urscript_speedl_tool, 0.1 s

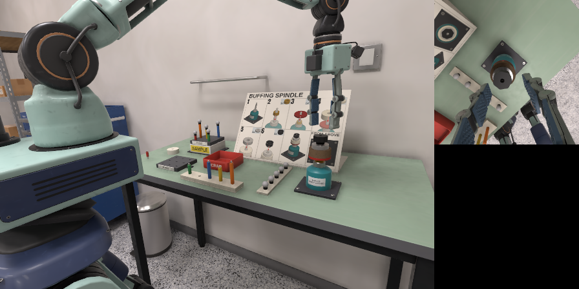R 281 120 625, 0 100 0, 37 0 -93, 58. Base. Camera 328, -2 26 96, 100 7 0

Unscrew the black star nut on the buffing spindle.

speedl(in_tool([0.000, 0.000, 0.000, 0.00, 0.00, 0.00]), a=5)
rq_move(148)
set_base([0.000, 0.000, 0.00])
